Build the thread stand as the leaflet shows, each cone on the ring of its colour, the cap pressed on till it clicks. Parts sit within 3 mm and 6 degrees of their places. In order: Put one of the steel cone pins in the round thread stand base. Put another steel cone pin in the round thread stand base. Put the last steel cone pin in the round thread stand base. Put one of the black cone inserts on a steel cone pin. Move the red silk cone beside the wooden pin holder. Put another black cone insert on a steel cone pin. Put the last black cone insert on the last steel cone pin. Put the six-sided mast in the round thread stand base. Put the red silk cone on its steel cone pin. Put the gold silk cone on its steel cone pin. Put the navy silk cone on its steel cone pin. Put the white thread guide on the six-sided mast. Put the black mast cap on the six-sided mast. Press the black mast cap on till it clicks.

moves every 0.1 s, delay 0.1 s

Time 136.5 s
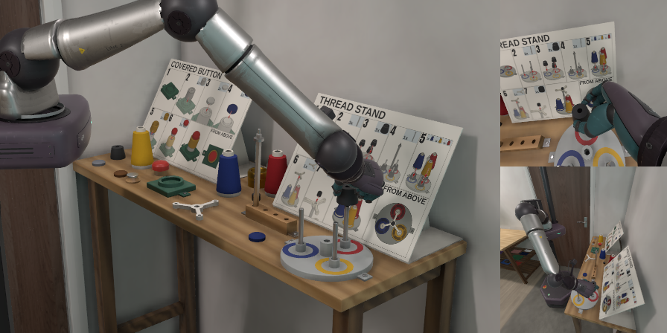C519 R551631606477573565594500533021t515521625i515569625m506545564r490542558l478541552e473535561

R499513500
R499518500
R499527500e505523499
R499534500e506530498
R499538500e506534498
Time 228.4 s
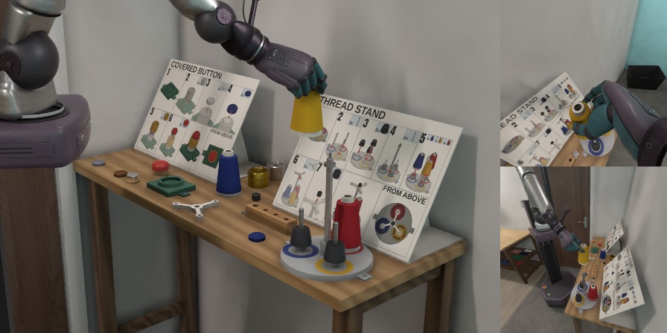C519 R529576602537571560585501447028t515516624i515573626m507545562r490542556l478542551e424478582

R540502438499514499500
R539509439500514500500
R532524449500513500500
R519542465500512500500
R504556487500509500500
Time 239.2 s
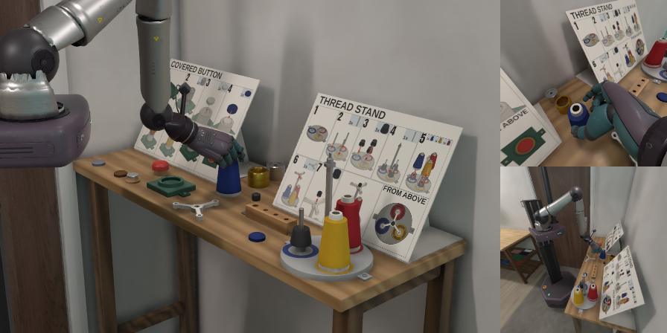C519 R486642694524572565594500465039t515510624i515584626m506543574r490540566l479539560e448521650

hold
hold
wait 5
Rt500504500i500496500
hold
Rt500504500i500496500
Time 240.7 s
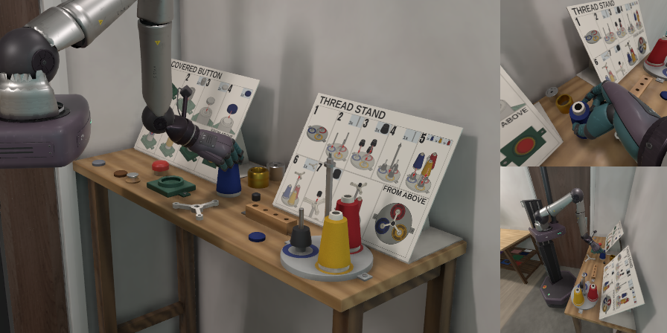C519 R486643694524572565594500465027t515517625i515575626m507543574r490540566l479539560e448522651

Rt500502499i500496499
Rt500506499i501493498m500500498r500501499l500500498
R499499500t501509499i502491498m500500497r500500497l501500497
Ri501492499m500500497
Rt501510499i501492499m500500497r500500497l501501497
Rm500500497r500500497
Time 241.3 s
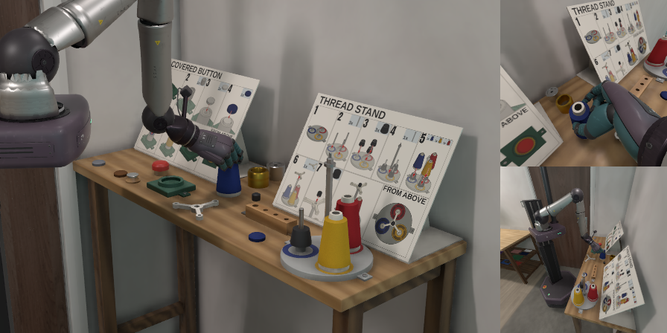C519 R486643695524572565594500465026t515517624i515573625m507543571r490540563l479539557e448522651

Rt500508499i501491499m500500497l500500498
Rm500500497r500500497l500500498
hold
Rm500500497r500501497l500501498
hold
R499493499
R499484498t501508499m500501498r499501499l500501498
R501472495
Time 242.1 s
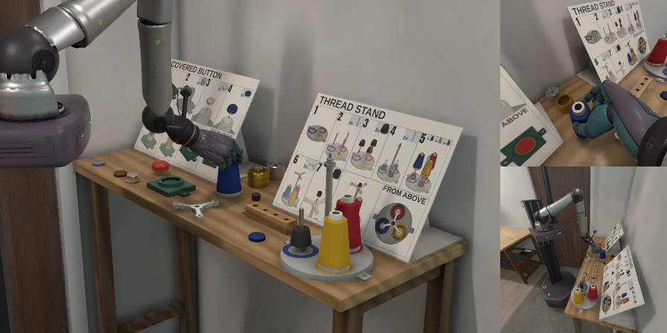C519 R486643695524572565594500465026t515518624i515574626m507543565r491541558l479541553e448522651

R503462488500501500500
R509460476500502500500m500501499r500501499
R515464460500503500500
R521471447500504500500
R525476438500505500500
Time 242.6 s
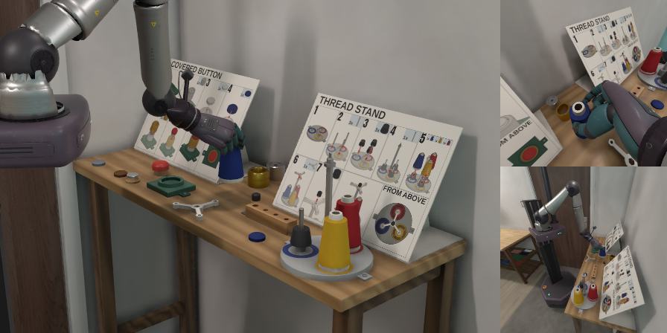C519 R488631689525572565593500464027t515518624i515574626m507545563r490542556l478542551e446511643

R527479434500505500500
R527481432500506500500
R527482432500505500500
R527482432500506500500
R527482432500506500500e504483459
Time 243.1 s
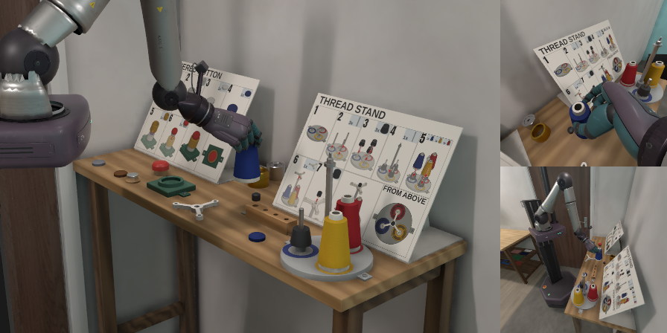C519 R499623665530572563590500457027t515518624i515574626m507545563r490542556l478542551e449502628

R527482432500506500500e502484459
R526482431500505500500e501485458
R527481431500505500500
R527482431500505500500
R527481431500506500500
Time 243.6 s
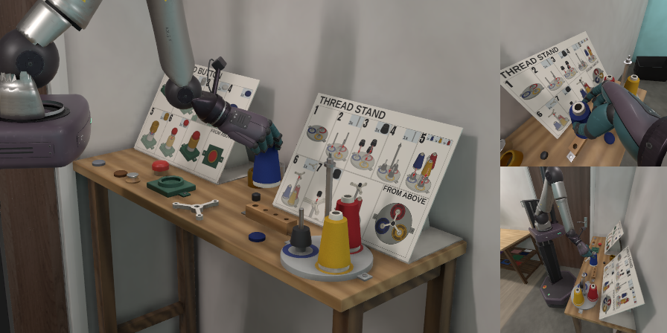C519 R509616639534572560587500451027t515518624i515574626m507545563r490542556l478542551e451495612

R527482432500506500500
R526482432500506500500
R525485436500505500500
R523490442500505499500t502509499r500501499
R517499454
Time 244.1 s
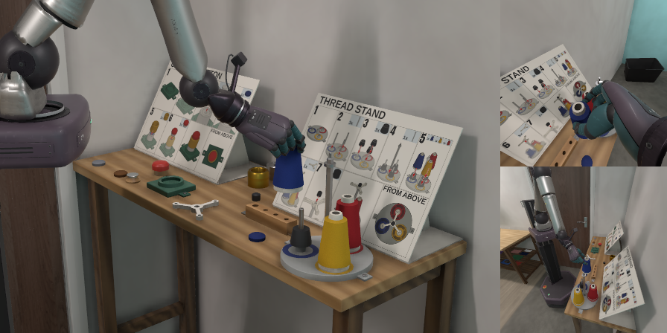C519 R520610614538572558583500445027t515518624i515574626m507545563r490542556l478542551e449491595

R511508470
R505512484500502500500
R502511493
hold
R499503499
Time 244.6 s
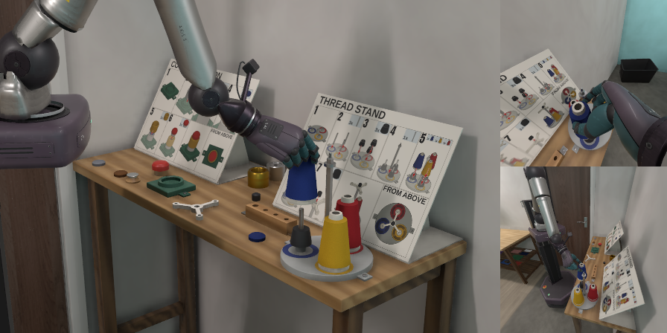C519 R525612601540572556581500442027t516518624i515574626m507545563r490543556l478542551e452494588

hold
hold
hold
hold
hold
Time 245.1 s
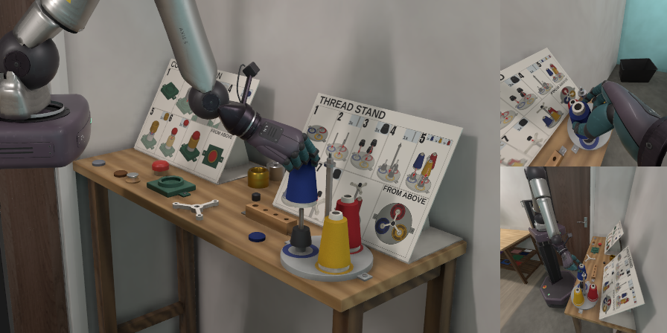C519 R525613601541572556581500442027t516518624i515574626m507545563r490543556l478542551e453494588

hold
hold
hold
hold
R499499500
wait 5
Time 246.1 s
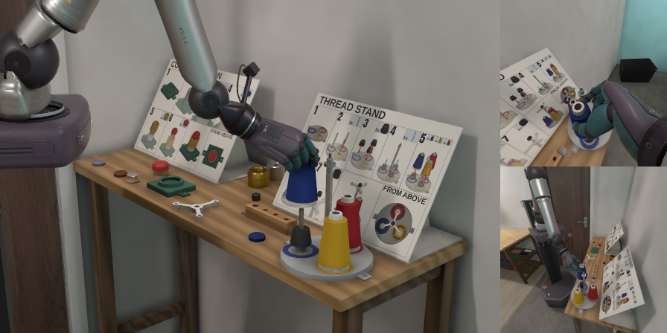C519 R525613602541572556581500442027t516518624i515574626m507545563r490543556l478542551e453494588

R498501498
R498503497
R498505497
R499507498
R499510499
R499513499
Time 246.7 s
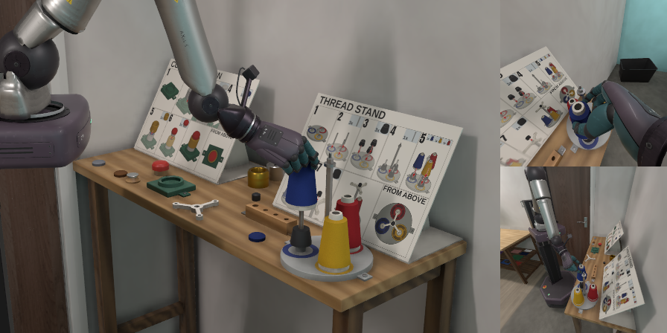C519 R525614601541572556581500442027t516518624i515574626m507545563r490543556l478542551e454495588

R499518500e515515504
R499524500
R499532500
R499537499
R499539499
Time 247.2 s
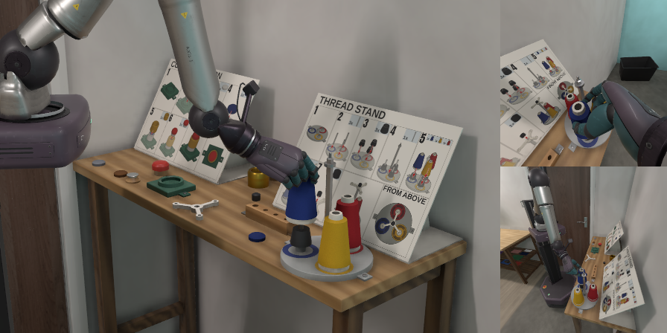C519 R525623601541572556581500442027t516518624i515574626m507545563r490543556l478542551e460502588

R499537499
R499532499
R498526500
R499519500
R499514500
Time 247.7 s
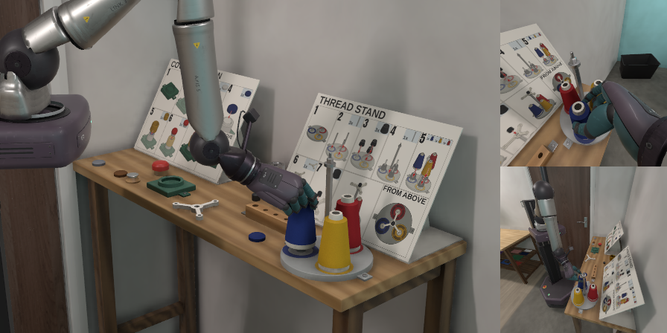C519 R525636601541572556581500442027t516518624i515574626m507545563r490543556l478542551e469514588

R499509500
hold
hold
hold
Rt500509499i501491498
R499499499
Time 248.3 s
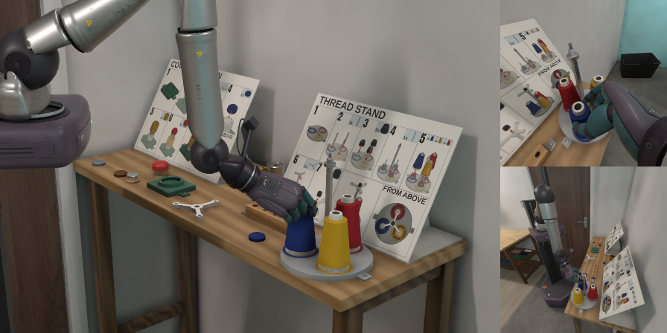C519 R525640601541572556581500442027t516517624i515573626m507545563r490543556l478542551e471518588

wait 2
Rt500504499i500496499
Rt500501500i500500501
Rt500498500i500502500
Rt500496500i500504500
R499499500t500492500i500509500m500499503r500499502l500499501
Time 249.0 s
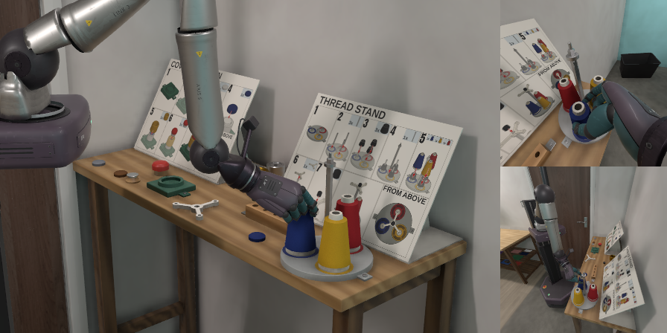C519 R525639601541572556581500442029t515516624i515575626m507545563r490543556l478542551e471517588

Rt500494500i500508500m500499507r500496503l500498505
Rt500497500m500498507r500498506l500499504
Rm500499507r500499504l501498504
Rm500500505r500500503l501499504
R499498499r500501504l501499504
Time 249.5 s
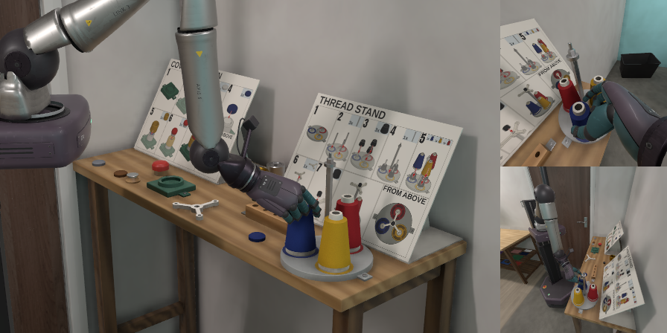C519 R525639601541572556581500442038t515510624i515583626m507543570r490540561l478540555e471517588

R497494496l500501503
R492487490m500500501r500500503l500500502
R485480487l500500501
R478476488r500499501
R470478501499502501500e485477508
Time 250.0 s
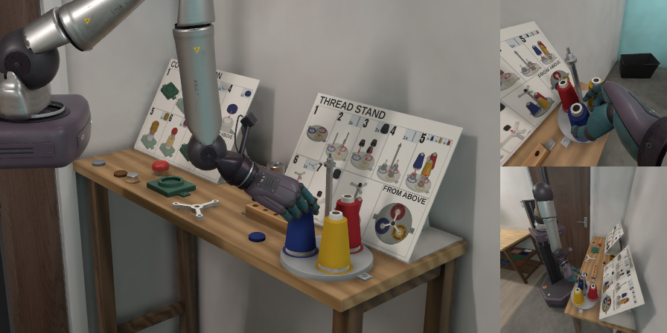C519 R524637599541572556581500442039t515510624i515584626m507543574r490540565l479539560e469515586

R463486520499503501500e489483525
R457495538498505502500e494491540
R454502549498505502500e498499548
R453506553498506502500
R453510554498506502500
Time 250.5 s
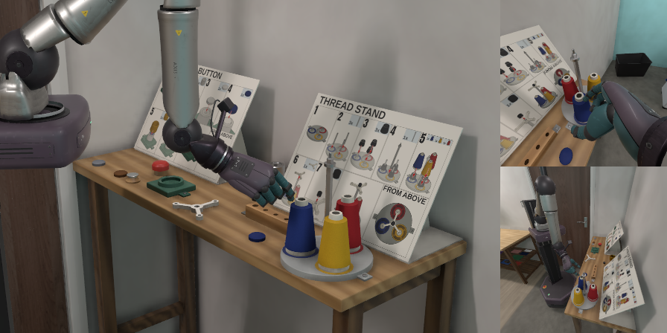C519 R510632606542574553579500438039t515510624i515584626m507543574r490540566l479539560e465508595

R453514554498506502500
R453516553497506502500
R453518553497505502500
R453518552498506502500
R454519553498506502500
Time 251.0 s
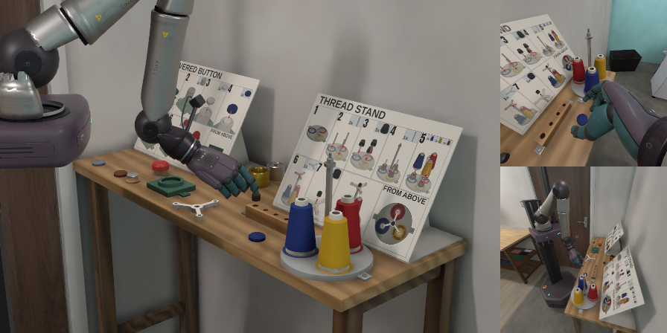C519 R493637627544576548573500432039t515510624i515584626m507543574r490540566l479539560e465514616

R454519553498506502500
R454519553498506502500
R454519553498506502500
R456520551498505502500
R459522548498505502500
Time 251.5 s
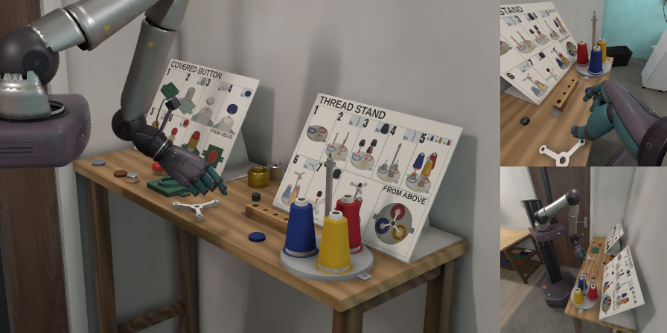C519 R476644648546578542568500427039t515510624i515584626m507543574r490540566l479539560e461524636

R468523540499504501500
R480524528
R490520517
R497514508
R499508503
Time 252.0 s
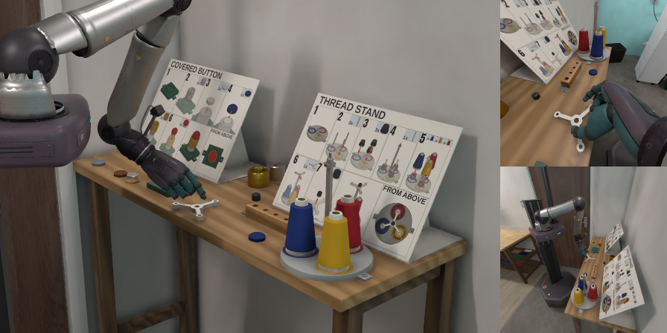C519 R465653663547580538564500423039t515510624i515584626m507543574r490540566l479539560e457535649

hold
hold
hold
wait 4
R501504500t500504500i500495500
R502510501
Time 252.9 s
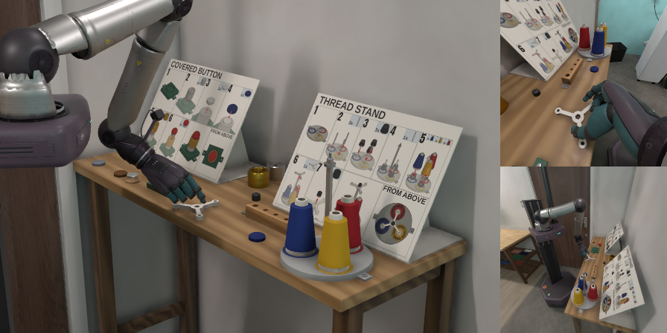C519 R465655664546580539564500423039t515510624i515584626m507543574r490540566l479539560e456538650

R503515502t500504500i500495500
R503517503t500504500i500496500
R503516502
R503513502i500497500
R502510501t500507499i501492499m500500498r500501498l500501498
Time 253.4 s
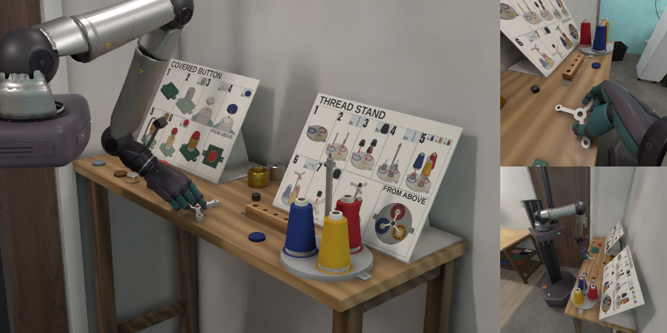C519 R467661665546580539564500423029t515516624i515576626m507543574r490540566l479539560e457542651

R501506501t500501500i500500499m499500500r500500501l501500500
Ri500502500m500500501r500500501
Rl500500501
R499500499
R499500499
hold
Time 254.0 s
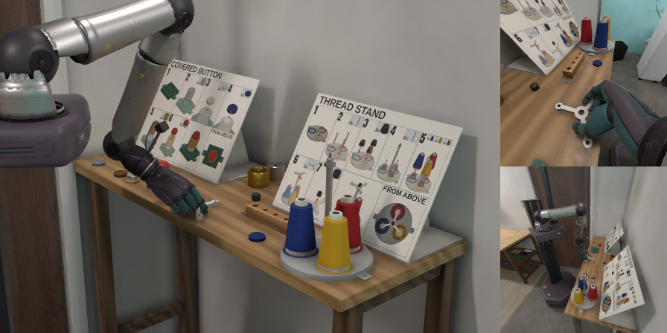C519 R467663665546580539564500423027t515518624i515576625m507543575r490540566l478539560e457545652

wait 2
Rt500506500i500495500
hold
Ri500495500
Rt499505500i500495500
Rt499504500i500495500
Rt499504500i500495500
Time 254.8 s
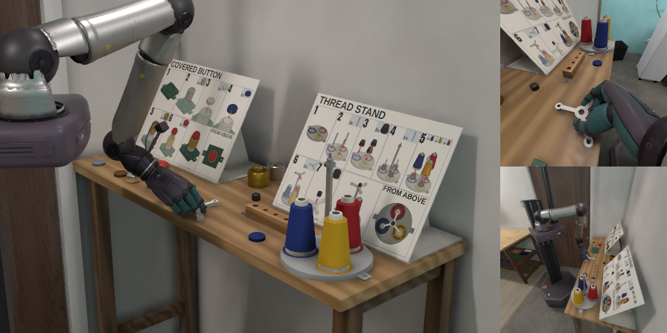C519 R467663665546580539564500423018t516524625i515570625m507543575r490540566l478539560e457545652

Rt499505500i500495500
Rt499505500i500495500
Rt499506500i500497500
Rt499505499i500495499m500500499r500500499
Rt500508497i501492497m500500497r500500497l501500497
hold
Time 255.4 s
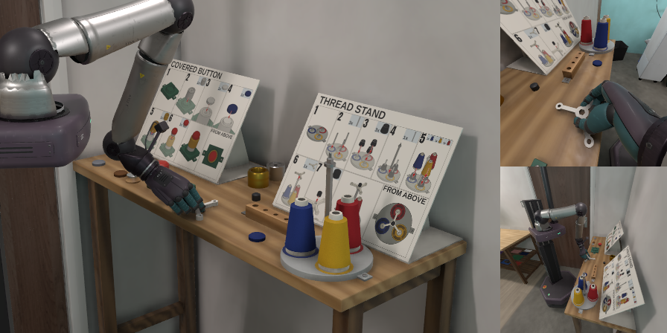C519 R467663665546580539564500423013t516527625i515566626m507543574r490540566l478539560e457545652

Rt499509498i501491498m500500497r500500497
Rt499507499i500494499m500500497r500500497l500500498
Rm500500497l500500498
Ri501494499m500500497r499501498l500501498
hold
hold
